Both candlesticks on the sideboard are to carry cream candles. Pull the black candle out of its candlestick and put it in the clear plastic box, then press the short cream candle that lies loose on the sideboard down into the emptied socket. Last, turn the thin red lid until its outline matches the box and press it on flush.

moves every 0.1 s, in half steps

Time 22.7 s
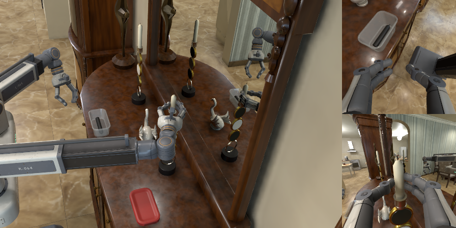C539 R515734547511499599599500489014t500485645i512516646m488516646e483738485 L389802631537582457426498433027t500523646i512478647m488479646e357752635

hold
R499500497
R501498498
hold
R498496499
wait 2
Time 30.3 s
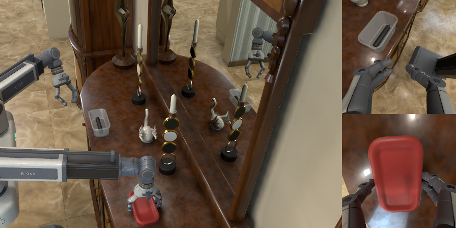C539 R492825493498600506595500532095t500441645i512553646m488554647e468762487 L389802631537582457426498433027t500523646i512478647m488479646e356752635

Rt500500501i500499500m500499500
Rt500504501i500497501m500498501
Rt500509501i500494501m500495501
Rt500512501i500491501m500492501
R498496499m500492500
R498494499t500511501i500490500m500491500
R497486501
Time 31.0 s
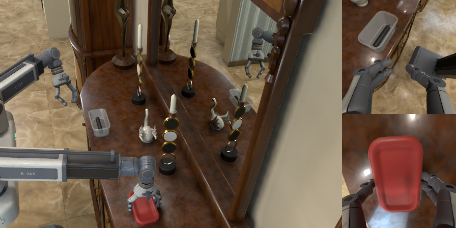C539 R491824493498600506595500532093t500442646i512552647m488552647e468762487 L390802631537582457426498433027t500523646i512478647m488479646e357752635

R499476504
R492466516t500512500
R485458535500498500500
R473456560497498501500
R463460586497498503500
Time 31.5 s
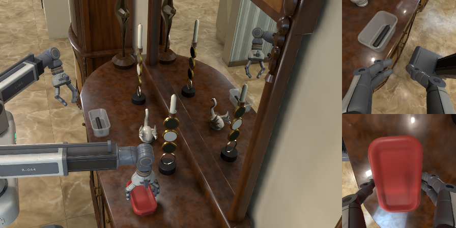C539 R488815502498600505595501533093t500442645i512552647m488552647e465755494 L389802631537582457426498433027t500523646i512478647m488479646e356752635

R453466606498496506500
R450470616498496506500
R447474621
R446476621499498504500
R444476620
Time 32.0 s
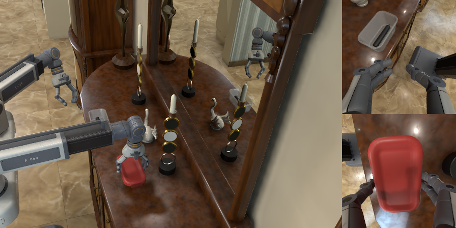C539 R475809533494600502594505535093t500442645i512552647m488552647e456749519 L390802631537582457426498433027t500523646i512478647m488479646e357752635

R446476621499498502500
R443478622
R443478622502498501500
R444478620502498501500
R446480621501498498500
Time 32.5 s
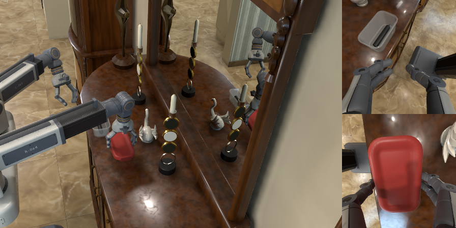C539 R461804564494600502593505536093t500442645i512552647m488552647e445745546 L389802631537582457426498433027t500523646i512478647m488479646e357752635

R449482624501500496500
R452484625501502496500
R459488619500504496500
R468492612498506493500
R477496594498506493500
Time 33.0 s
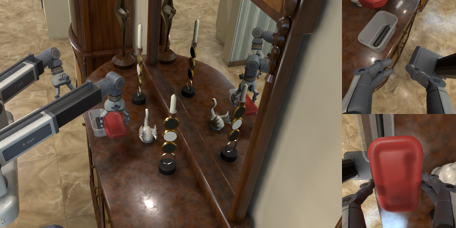C539 R450801595499600501594501533093t500442645i512552647m488552647e435742574 L389802631537582457426498433027t500523646i512478647m488479646e357752635

R486498570500506496500
R495500541501504498500
R497500518501502498500
R499498504
hold
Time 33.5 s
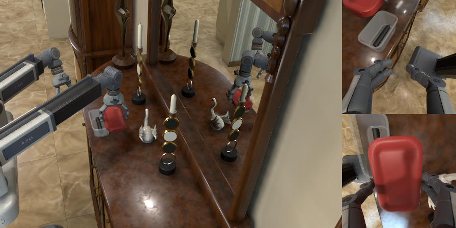C539 R449801604501600500595500531093t500442645i512552647m488552647e433742584 L389802631537582457426498433027t500523646i512478647m488479646e356752635

hold
hold
R501498498
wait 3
R483498506499500497500
R466500517498500495500
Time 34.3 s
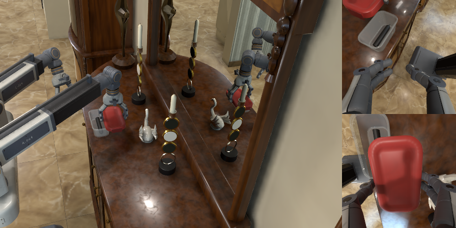C539 R448802605501600500595499531093t500442645i512552647m488552647e432742585 L390802631537582457426498433027t500523646i512478647m488479646e356752635

R446504529498500493500
R438506534497502490500
R432506538498502489500
R433506536498500489500
R444508530497500492500
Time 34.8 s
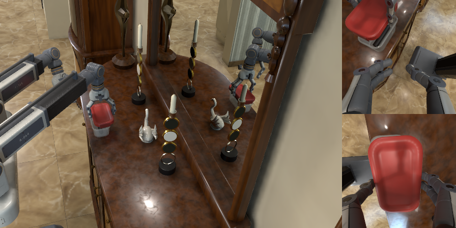C539 R432804614510599497595491531093t500442645i512552647m488552647e415744593 L389802631537582457426498433027t500523646i512478647m488479646e357752635

R460514521498500495500
R479520511
R493524502
R500520494
R504514491
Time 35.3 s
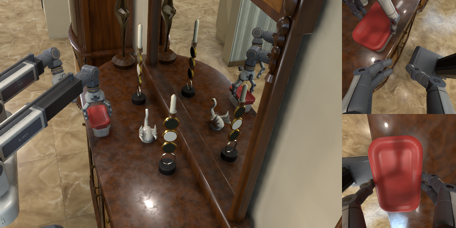C539 R429809616512599496595490530093t500442645i512552647m488552647e409749596 L389802631537582457426498433027t500523646i512478647m488479646e356752635

R505506487
R507500488
R510496491
R513496499
R515500501501500503500
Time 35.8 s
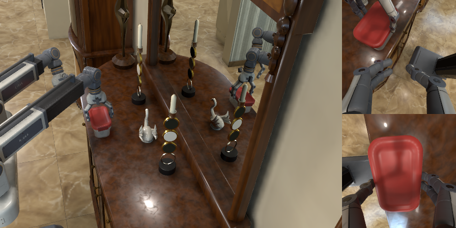C539 R431810615512599497595490530093t500442645i512552647m488552647e411750594 L389802631537582457426498433027t500523646i512478647m488479646e356752635

R511504500502500507500
R508506497504500512500
R506508496506500513500
R506508496506500513500
R505508498504500512500
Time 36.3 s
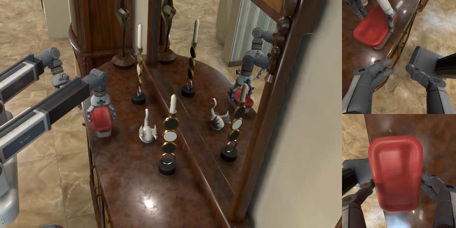C539 R433813615501600500595499530093t500442645i512552647m488552647e418751593 L389802631537582457426498433027t500523646i512478647m488479646e356752635

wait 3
Rt500509501i500494500m500494500
Rt500503500i500498500m500498500
Rt500499500i500501500m500501500
Rt500498500i500502500m500502500
Rt500497500i500503500m500503500
Rt500496500i500504500m500504500
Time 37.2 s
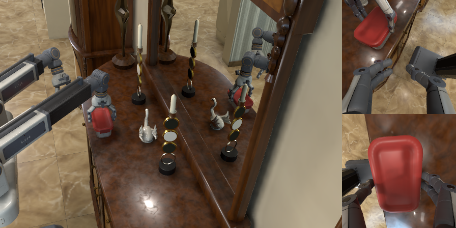C539 R433813615499600501595500530099t500439645i512555647m488555647e420752593 L389802631537582457426498433027t500523646i512478647m488479646e357752635

Ri500506500m500505500
Rt500500501m500504500
hold
Rt500502500
R499496497m500501500
R499490497
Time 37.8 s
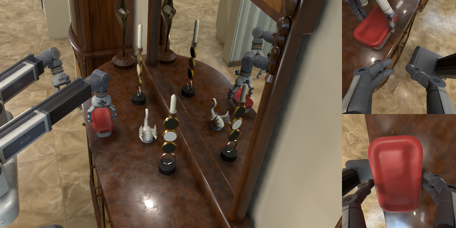C539 R433813614499600501595501530104t500439645i512560647m488559647e420752593 L389802631537582457426498433027t500523646i512478647m488479646e357752635

R499480497
R496472499501500498500
R494470498499498497500
R494478498499498497500
R496488499
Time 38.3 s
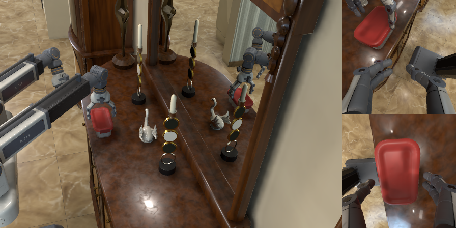C539 R432808614501600500595499531104t500439645i512560647m488560647e418748593 L389802631537582457426498433027t500523646i512478647m488479646e357752635

hold
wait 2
Rt500509500i500492500m500492500
Rt500512500i500488500m500489500
Rt500511500i500488500m500489500
Rt500507500i500489500m500489500
